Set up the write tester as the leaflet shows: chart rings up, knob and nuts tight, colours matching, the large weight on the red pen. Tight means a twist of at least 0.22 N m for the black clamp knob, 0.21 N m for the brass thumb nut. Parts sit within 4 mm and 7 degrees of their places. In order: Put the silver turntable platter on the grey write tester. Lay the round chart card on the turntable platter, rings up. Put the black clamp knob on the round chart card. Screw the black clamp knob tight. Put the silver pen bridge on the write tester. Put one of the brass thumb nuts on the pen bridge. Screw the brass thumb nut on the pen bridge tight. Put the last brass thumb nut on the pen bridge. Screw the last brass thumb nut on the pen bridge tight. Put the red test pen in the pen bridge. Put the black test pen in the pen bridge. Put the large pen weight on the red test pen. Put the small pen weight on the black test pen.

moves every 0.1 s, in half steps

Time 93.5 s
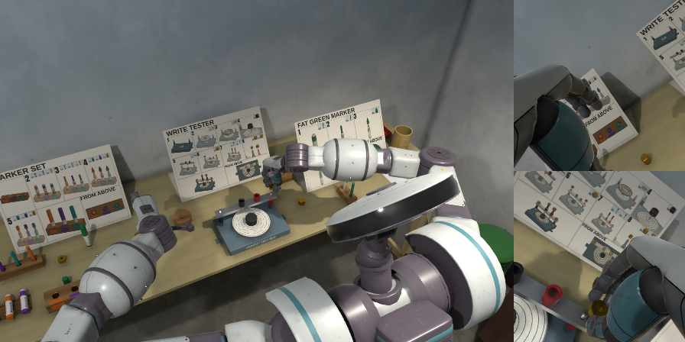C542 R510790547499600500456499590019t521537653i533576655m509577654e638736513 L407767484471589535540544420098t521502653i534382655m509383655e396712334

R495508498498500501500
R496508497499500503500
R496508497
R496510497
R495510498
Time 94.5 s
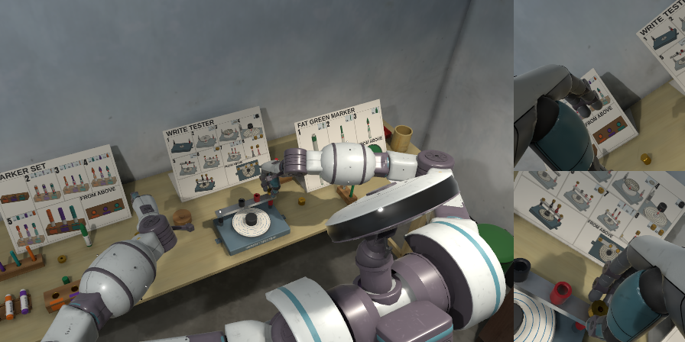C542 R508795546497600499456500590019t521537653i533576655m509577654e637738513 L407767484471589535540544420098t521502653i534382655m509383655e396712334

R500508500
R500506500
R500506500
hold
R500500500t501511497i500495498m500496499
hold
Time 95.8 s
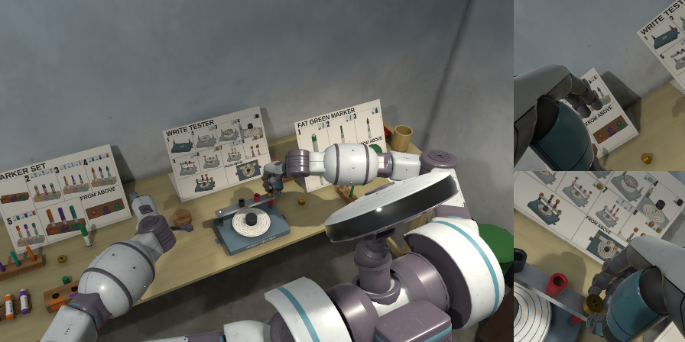C542 R512796547499600500455499589018t522541652i536584656m509575654e640738512 L406767483471589535540544420098t521502653i534382655m509383655e396712334

R518506534i498493498m500502500
R487502527t499495500i499495498m500503500
R463498511t500496501i500502500m500504501
R447500494i500504500e452498512
R443500478t502500500m500503500e447500512
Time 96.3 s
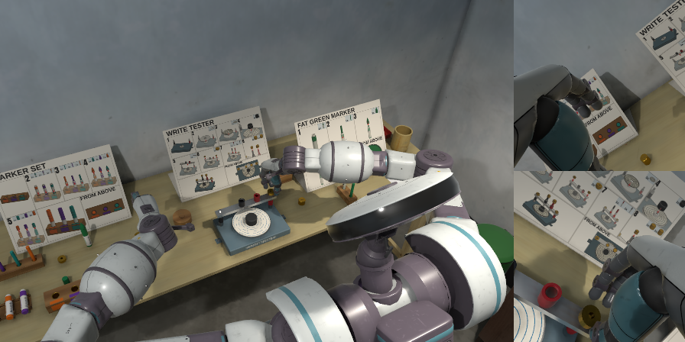C542 R508796550500600499455501589032t511528653i534580654m509580655e636738513 L407767484471589535540544419098t521502653i534382655m509383655e396712335

R448500466e455504508
R460500462t514512499e466508504
R489500465t509512498e494502501
R519502467t502503500
R546500485t498499500
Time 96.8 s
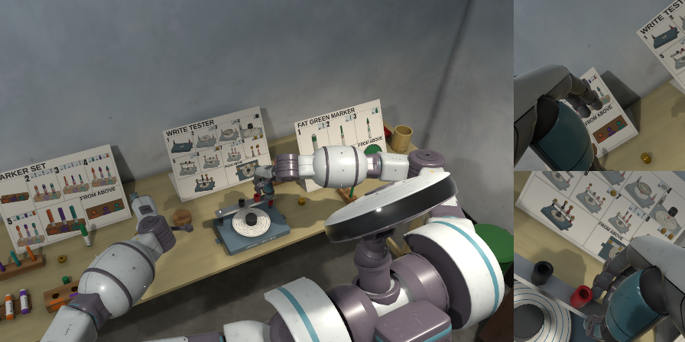C542 R504796541500600500455500589025t524537653i534580654m509583655e632739514 L406767484471589535540544420098t521502653i534382655m509383655e396712334

R555498505t497498501i500501500
R559502523499502498500m499494499
R553504529m499488497
R533502537i498495500m500489497e525490496
R511504542i497490499m500497499e501490502
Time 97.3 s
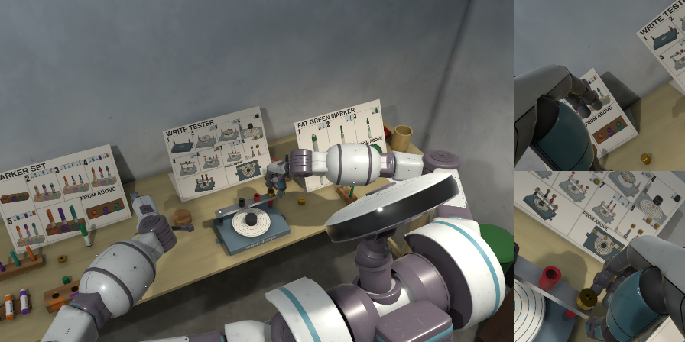C542 R514796548500600500455500590026t522535653i534583655m509579654e642738511 L407767484471589535540544420098t521502653i534382655m509383655e396712334

R482500530i498492499m500501500
R460500514i500499500
R447500494m500502501
R443498478
R448498466i500501500
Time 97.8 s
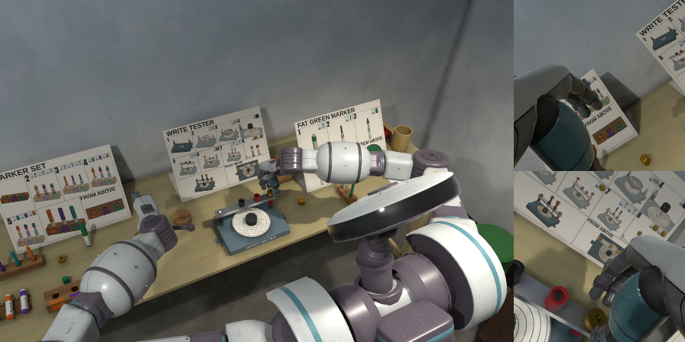C542 R505796548500600499455501589036t513524654i534581655m509581655e634738513 L407767484471589535540544419098t521502653i534382655m509383655e396712335

R458500463t513511499e469502505
R489500465t509512498
R519500467t502503500
R545502483t498499500
R554500503
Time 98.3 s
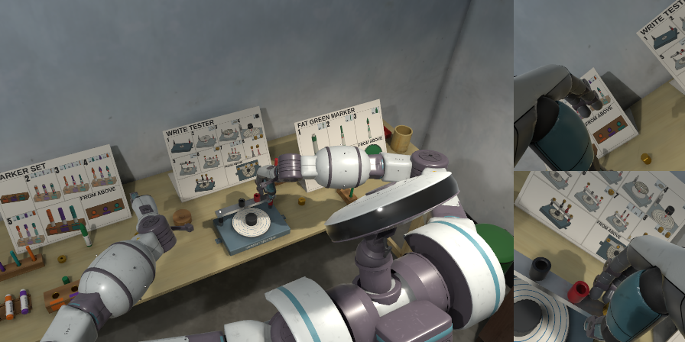C542 R506796541500600501455499589029t523536653i534581655m510589657e633739513 L406767483471589535540544420098t521502653i534382655m509383655e396712334

R559502521
R553504529m499488497e547490491
R536504538m499489496e525488496
R511504542i498490498m500497498
R482498530i499492498m500501500
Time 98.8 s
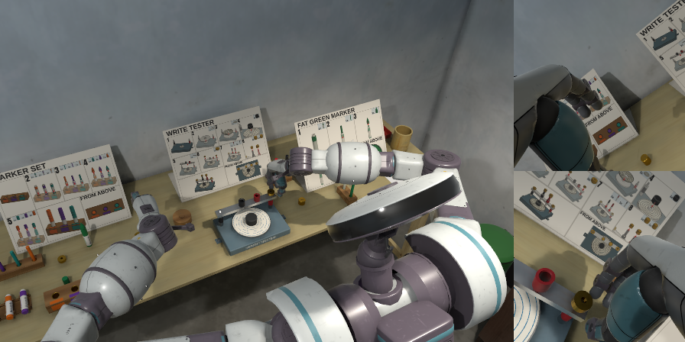C542 R514796550500600500456500590025t522535653i534581654m509579653e642737511 L407767484471589535540544420098t521502653i534382655m509383655e396712335

R461500511i500499499
R447500494i500501500m500502501
R444500480
R449500468t509505501i500501501e457504509
R460500462t513512500e470502507
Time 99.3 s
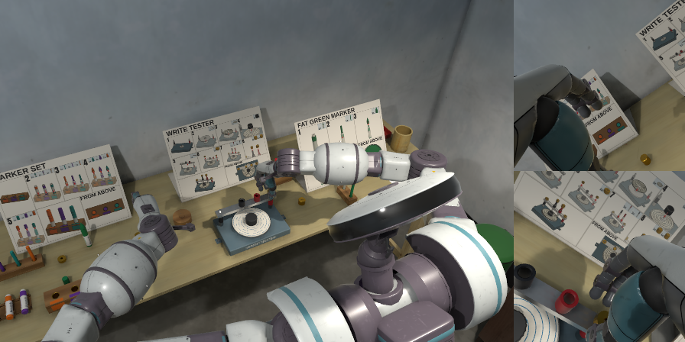C542 R503796546500600500455500589031t520530654i534581655m509581654e632739514 L407767483471589535540544420098t521502653i534382655m509383655e396712335

R488500464t509513499e494502501
R519502467t501504499e522502495
R546500485t498499500e543496491
R556498503e551494489
R559502521m499494499e555492489
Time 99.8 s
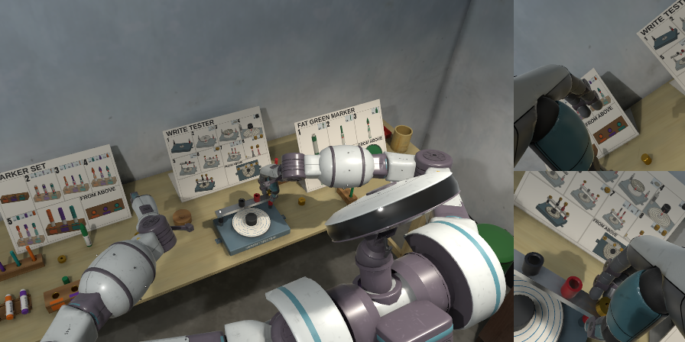C542 R509796543500600501455499589031t522535653i534582655m510592657e636738513 L406767483471589535540544420098t521502653i534382655m509383655e396712334

R552504529m499488497
R534504539m499488497
R511502542i498490498m500497499
R482500530i499493498m500501500
R462500513i500499500
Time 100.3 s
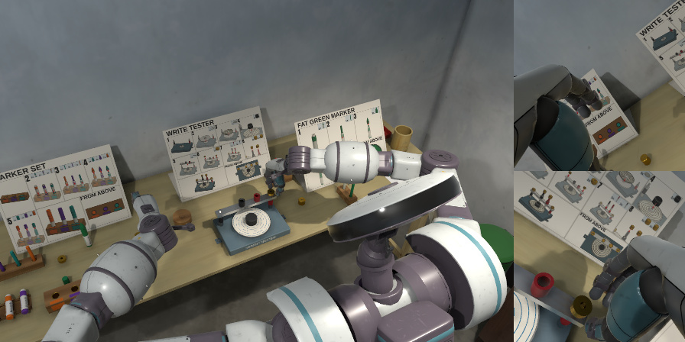C542 R512796551500600500456500590024t522535653i533579654m509580654e640738512 L407767484471589535540544420098t521502653i534382655m509383655e396712335

R449500493i500501500e454502511
R443500478e451502510
R447498467t508505500i500501500e455504508
R458500463t513512499e469506505
R490502464t508512498
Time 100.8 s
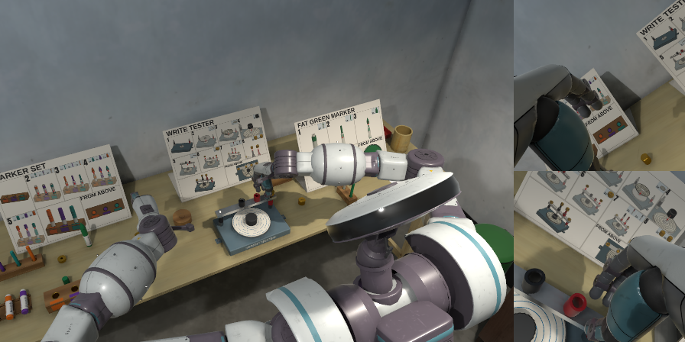C542 R501796544500600500455500589026t523535653i534581654m509581654e630739514 L406767483471589535540544420098t521502653i534382655m509383655e396712334

R521502467t501503499
R546500485t498499500
R554498503
R559502523e553490490
R553504529m498488497e547488491
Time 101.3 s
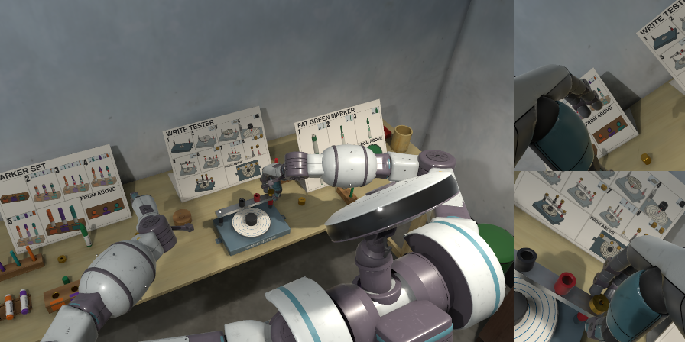C542 R511796544499600500455499589031t522535653i535588656m509585655e639738512 L406767484471589535540544420098t521502653i534382655m509383655e396712334

R534504539m499488497
R511504542i498490498m500497499
R482500530i499492498m500501500
R461498511i500499500
R447500494m500502501
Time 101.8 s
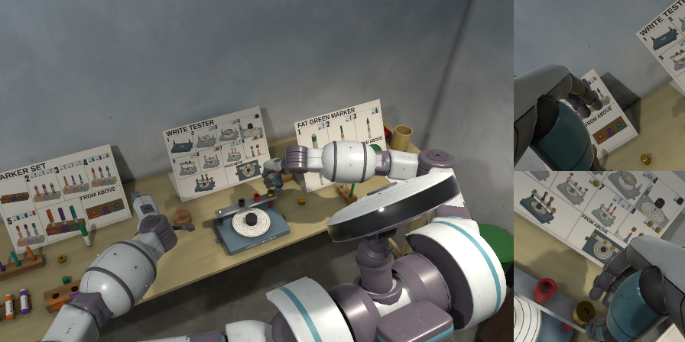C542 R510796551500600499456501590027t517532653i534580654m509581654e638738512 L407767484471589535540544419098t521502653i534382655m509383655e396712335

R443500478e449502511
R448500466t509505500
R458498463t513511500
R489502465t509512499
R521502467t501503500
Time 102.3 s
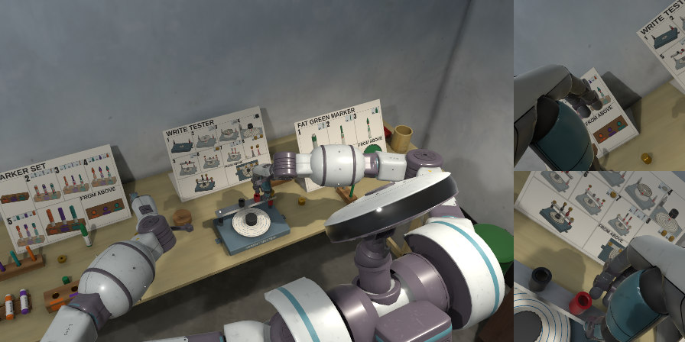C542 R502796543500600500455500590024t524537653i534581655m509581655e630739514 L406767483471589535540544420098t521502653i534382655m509383655e396712334

R546500485t498500500
R549498504t497498500e545490492
R532502522m499494498
R509502525m499488497
R497502520m499489496
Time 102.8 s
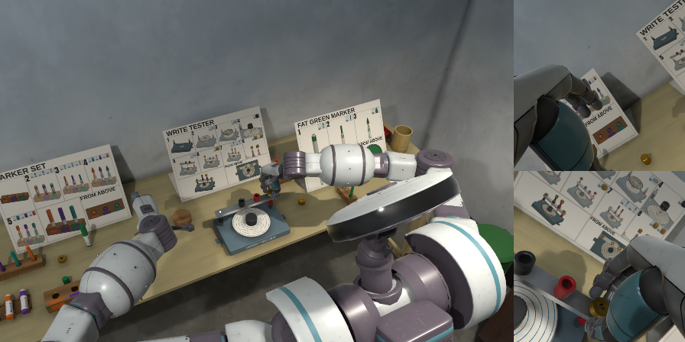C542 R509796545500600500455500590026t522535653i534581655m509582655e637738513 L407767484471589535540544420098t521502653i534382655m509383655e396712334

Rm500492497
Rm500499500
Rm500502501
R504500498m500503501
R524500499
R545500504
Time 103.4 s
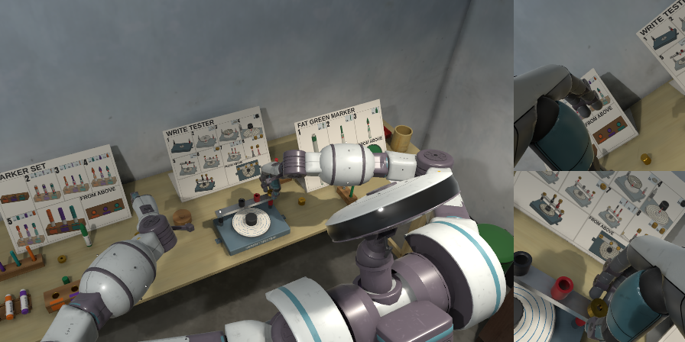C542 R510796546500600500456500590026t522535653i534582655m509581654e638738512 L407767484471589535540544420098t521502653i534382655m509383655e396712334

R536500522
R513502534
R481502528i499495499e477494508
R459500512i500499500
R447500494
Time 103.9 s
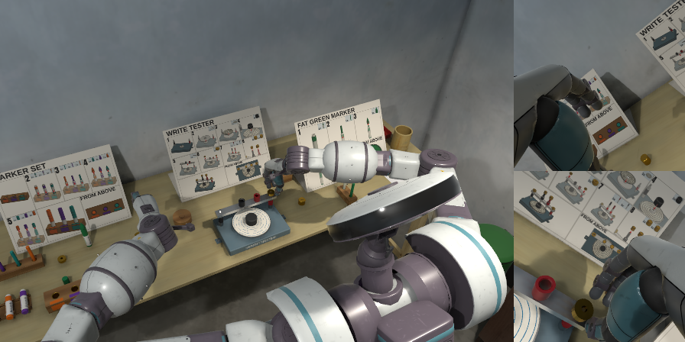C542 R511796551500600500456500590027t520533653i534580655m509581654e638737513 L407767484471589535540544420098t521502653i534382655m509383655e396712335

R445500477i500501500
R448500466t509506500
R458498463t513512500
R489500465t509512499e496500502
R521502467t502503499e523496497
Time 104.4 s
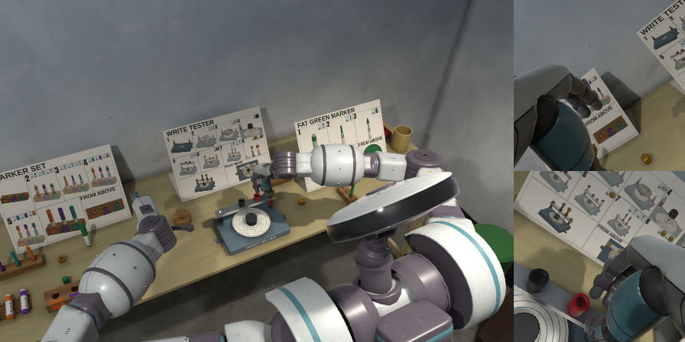C542 R501796543500600500455500589025t523536653i534581655m509581654e630739514 L406767483471589535540544420098t521502653i534382655m509383655e396712334

R546500485t498499500e544494493
R554498503
R559502521
R553502529t499499500m499488497
R534502539m499488497
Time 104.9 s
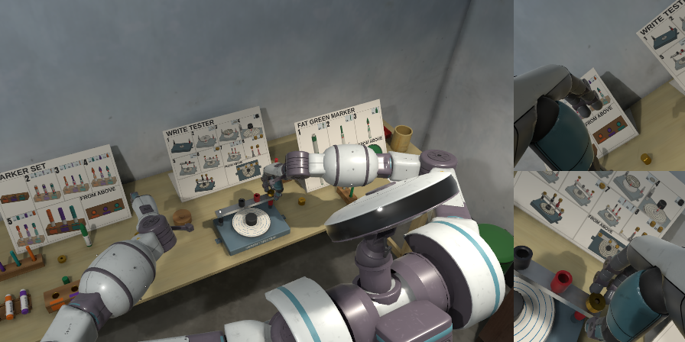C542 R512796545500600500455499589031t522535653i536589656m509583655e641738512 L406767484471589535540544420098t521502653i534382655m509383655e396712334

R511504542i498490498m500497499
R482500530i499493499m500501500e477496508
R461500511i500498500e463496511
R447500494i500501500m500502501e454500511
R443500478e451506510
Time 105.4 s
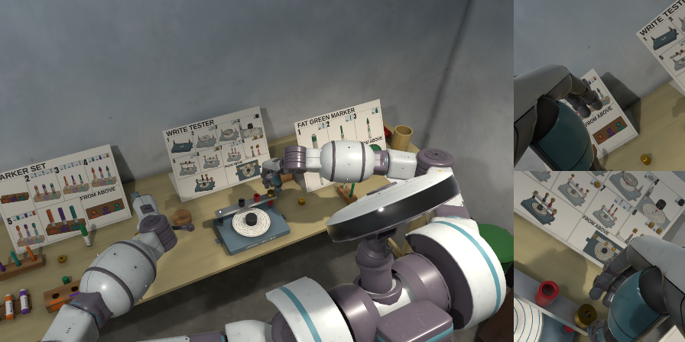C542 R509796551500600500456501590030t514530653i534580654m509581654e636737513 L407767484471589535540544420098t521502653i534382655m509383655e396712335

R449500468t509505500e456508507
R460500462t514512500e469508505
R488500464t509513499e496504500
R518504466t502503500e522504495
R546500485t498499500e543498491
